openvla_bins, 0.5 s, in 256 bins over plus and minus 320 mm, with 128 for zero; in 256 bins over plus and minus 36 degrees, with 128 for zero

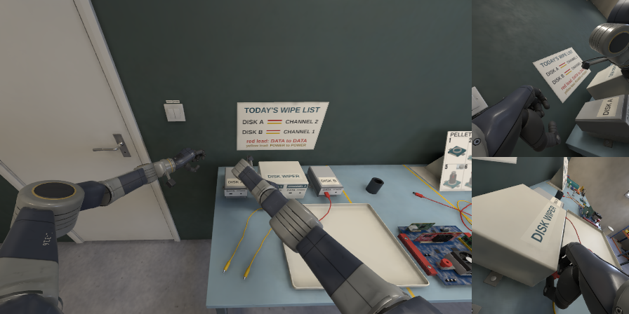R 148 187 817, 4 70 71, 100 2 -6, 5, tips 15 33 107, 18 60 109, 7 45 63, -10 43 56, -22 42 51. L -154 27 798, 52 27 81, -51 86 5, 15, tips 17 -25 106, 17 -68 107, 6 -43 75, -10 -40 66, -21 -39 60. Base. Head 0 37. Camera 682, 0 -79 -61

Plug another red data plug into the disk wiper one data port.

128 128 129 129 126 128 0 128 128 128 128 128 128 128 128 128 128 128 128 128 128 128 128 128 128 128 128 128 42 128 128 128 128 128 128 128 128 128 128 128 128 128 128 128 128 128 128 128 128
